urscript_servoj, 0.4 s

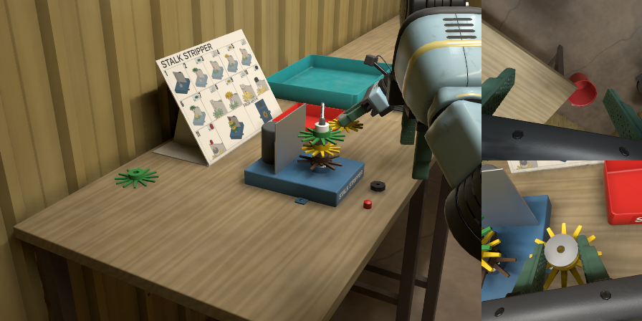R joints -22 78 59 126 54 -60 -135, 490 -515 124, 74 -17 -65, -22 -98 1, 38. L joints 137 18 -67 97 -70 115 -93, 428 57 287, 0 0 -100, 0 100 0, 110. Torso joints 343. Base. Camera 581 824 629, 12 -90 -42, -99 -12 -2
servoj([-0.3832, 1.3587, 1.0320, 2.1972, 0.9374, -1.0527, -2.3624]) # right
rq_move(166) # right
servoj([2.3998, 0.3134, -1.1629, 1.6906, -1.2163, 2.0085, -1.6289]) # left
rq_move(0) # left
set_torso([0.343])
set_base([0.000, 0.000, 0.0000])

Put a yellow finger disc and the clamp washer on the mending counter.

servoj([-0.4432, 1.2640, 0.8716, 2.1271, 0.8028, -0.8258, -2.3988]) # right
rq_move(189) # right
set_base([0.000, 0.000, -0.0001])
